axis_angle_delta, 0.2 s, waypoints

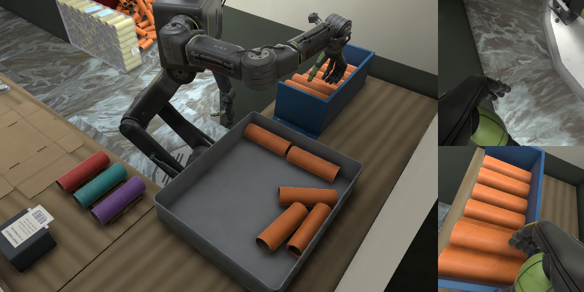R 498 -89 1008, -34 -13 -93, 62 71 -33, 73, tips 15 2 124, 21 89 125, 4 90 125, -12 90 122, -28 92 108. L 37 344 354, -68 15 -72, -73 -9 67, 96, tips 15 12 123, 21 -106 124, 4 -106 125, -13 -107 122, -28 -104 102. Base. Camera 398 -1138 1685, -17 68 -71, 97 23 -1

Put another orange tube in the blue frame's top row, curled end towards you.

right position: 0.1 -5.5 0.5; rotation: 0.12 -0.27 -0.96 20.4; gripper: 7.1; thumb: 0.0 0.2 0.0; index: 0.0 0.0 0.0; middle: 0.0 0.0 0.0; ring: 0.0 0.0 0.0; little: 0.0 0.0 0.0
left position: 0.0 -0.1 0.0; thumb: 0.0 0.0 0.0
base: 0.0 0.0 0.0
